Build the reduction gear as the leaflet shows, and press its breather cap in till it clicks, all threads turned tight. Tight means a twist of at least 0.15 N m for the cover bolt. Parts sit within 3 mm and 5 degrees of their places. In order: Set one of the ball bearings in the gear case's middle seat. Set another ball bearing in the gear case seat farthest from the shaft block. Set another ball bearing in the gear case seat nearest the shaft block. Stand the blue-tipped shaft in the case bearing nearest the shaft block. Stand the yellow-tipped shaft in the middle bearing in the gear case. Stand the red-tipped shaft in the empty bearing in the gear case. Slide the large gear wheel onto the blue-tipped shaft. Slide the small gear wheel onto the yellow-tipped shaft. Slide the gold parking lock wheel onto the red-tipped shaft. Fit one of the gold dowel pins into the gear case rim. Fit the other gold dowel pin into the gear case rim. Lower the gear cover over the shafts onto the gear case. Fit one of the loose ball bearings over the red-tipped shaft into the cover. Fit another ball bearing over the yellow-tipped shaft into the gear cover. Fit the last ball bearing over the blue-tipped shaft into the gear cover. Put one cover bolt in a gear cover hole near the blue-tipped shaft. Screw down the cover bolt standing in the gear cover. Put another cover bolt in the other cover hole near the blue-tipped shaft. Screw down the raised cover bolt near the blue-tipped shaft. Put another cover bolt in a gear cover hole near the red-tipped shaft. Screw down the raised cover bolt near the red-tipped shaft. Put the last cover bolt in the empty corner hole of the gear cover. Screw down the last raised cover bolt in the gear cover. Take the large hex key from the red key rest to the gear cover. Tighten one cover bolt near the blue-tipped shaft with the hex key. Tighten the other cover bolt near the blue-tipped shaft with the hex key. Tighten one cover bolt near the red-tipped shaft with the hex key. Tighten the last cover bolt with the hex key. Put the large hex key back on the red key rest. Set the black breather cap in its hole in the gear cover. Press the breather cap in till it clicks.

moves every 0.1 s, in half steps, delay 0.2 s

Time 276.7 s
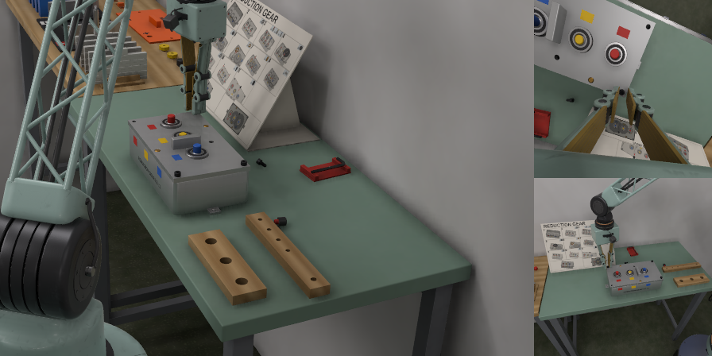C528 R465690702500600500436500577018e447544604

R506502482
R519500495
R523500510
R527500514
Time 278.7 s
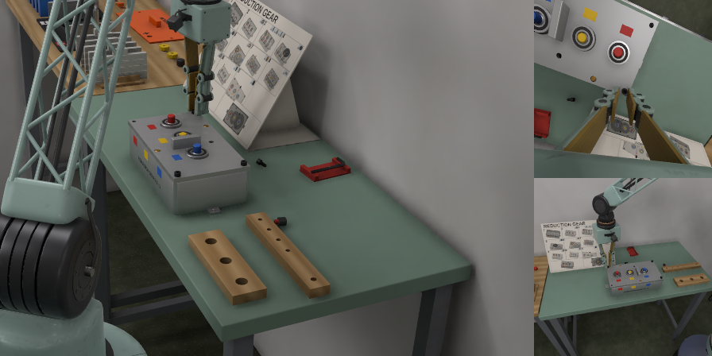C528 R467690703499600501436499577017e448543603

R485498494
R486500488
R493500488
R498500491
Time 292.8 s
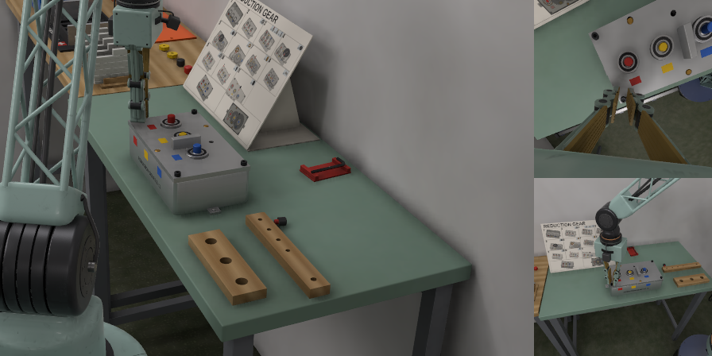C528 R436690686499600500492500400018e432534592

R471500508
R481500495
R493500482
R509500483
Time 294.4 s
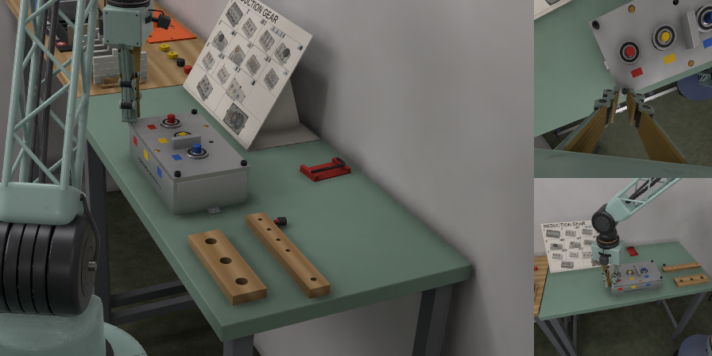C528 R431690687500600499492499400017e430535593

R523500490
R530500489
R529500492
R519500505
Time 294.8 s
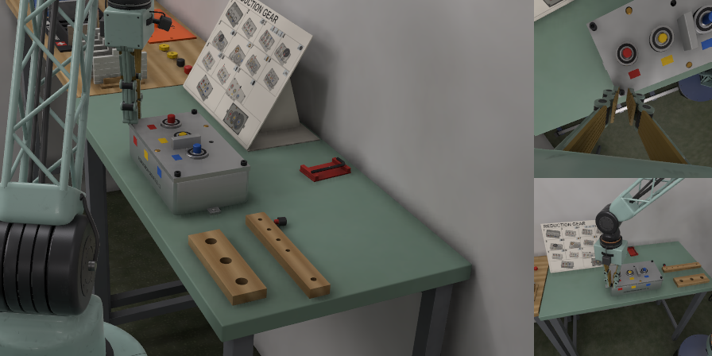C528 R434690685500600501492501400018e431533591

R507500515
R491500517
R477500510
R471500508
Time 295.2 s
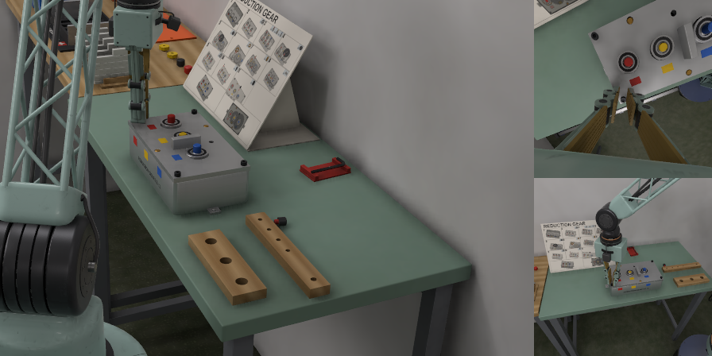C528 R436690686499600499492499400018e432535593

R469500506
R479500496
R492500483
R511500481
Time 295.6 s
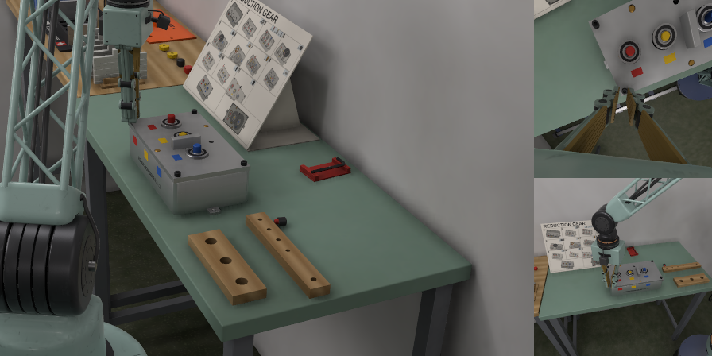C528 R431690687500600499492499400017e430535593

R524500489
R530500489
R527500489
R518498491
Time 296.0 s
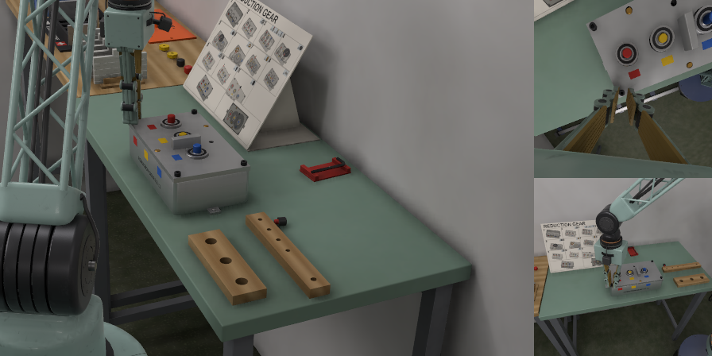C528 R433690685500600501492501400019e430533591

hold
hold
hold
R502498506
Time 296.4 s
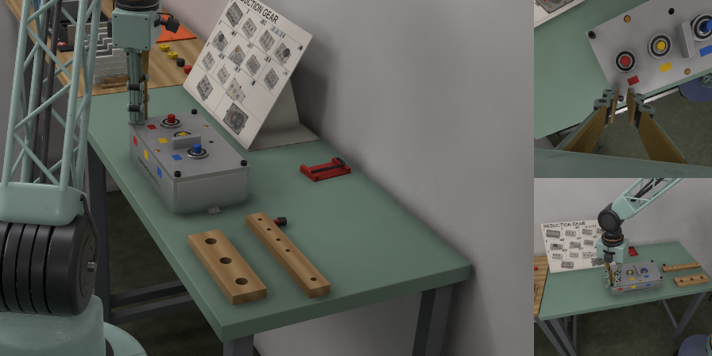C528 R436690685499600501492501400019e432533591

R501500517
R491500517
R477500510
R469500509
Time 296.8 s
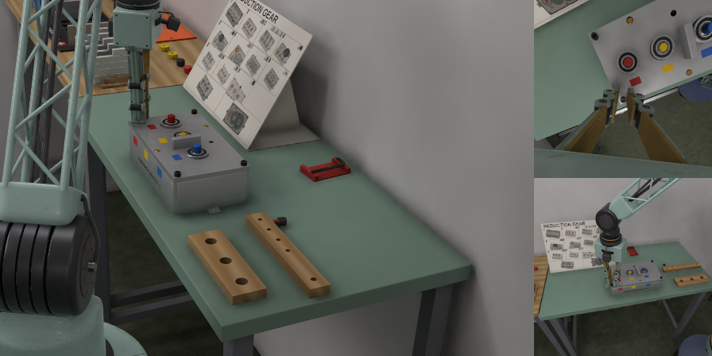C528 R436690686500600500492500400018e432534592

R469500506
R481498495
R493498482
R509500483
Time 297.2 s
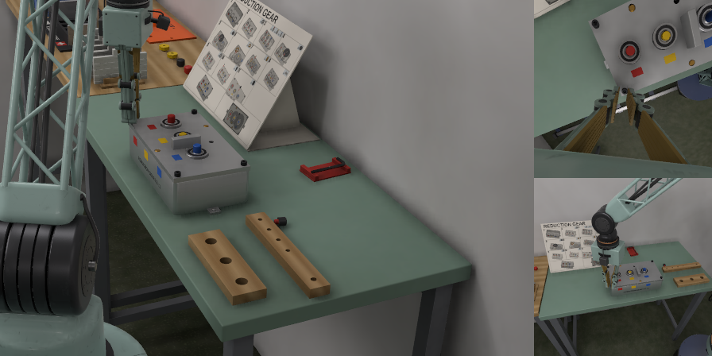C528 R430690686500600499492499400017e429534593

R523502490
R531504491
R529504492
R519504505
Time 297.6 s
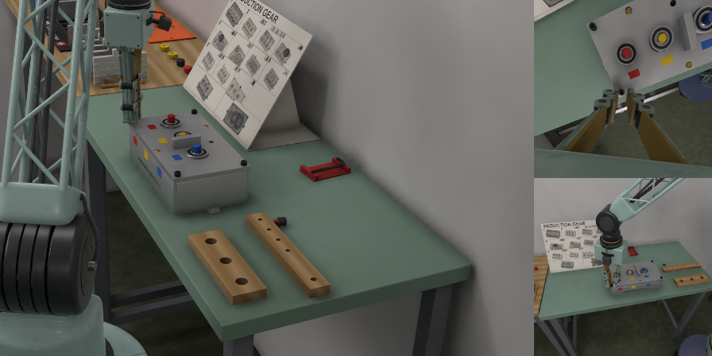C528 R433690685500600501492501400018e430533591

R507502515
R491502517
R477500510
R470500511
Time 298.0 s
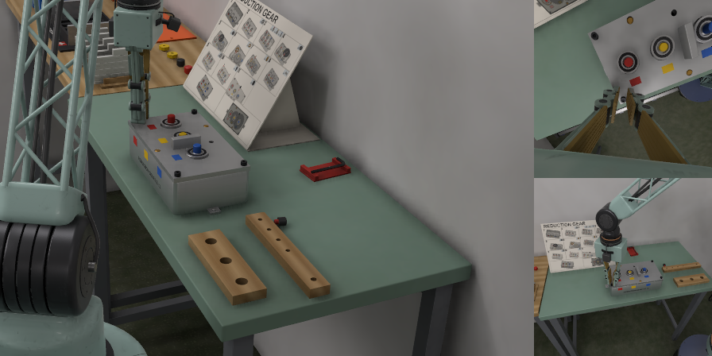C528 R436690686499600500492500400018e432534592

R471500508
R479500496
R492498483
R509498483
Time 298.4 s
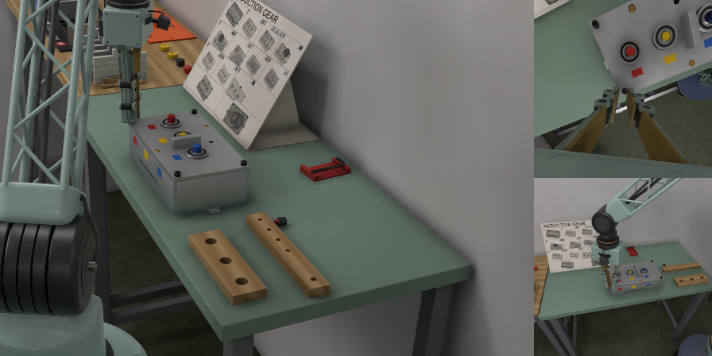C528 R431691687500600499492499400018e430535593

R523500490
R530500489
R529498492
R521498504
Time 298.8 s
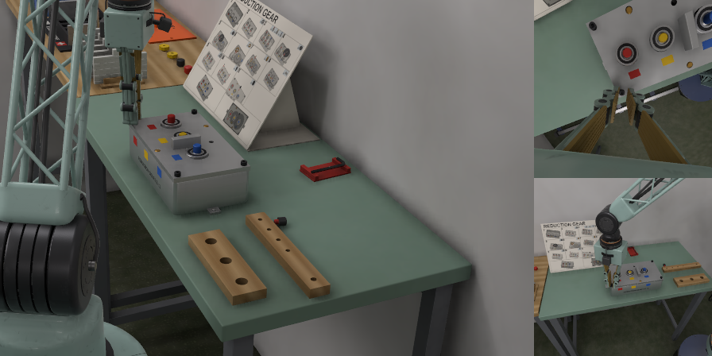C528 R434691685500600501492501400019e431533591

R507498515
R491502517
R477502510
R471502508
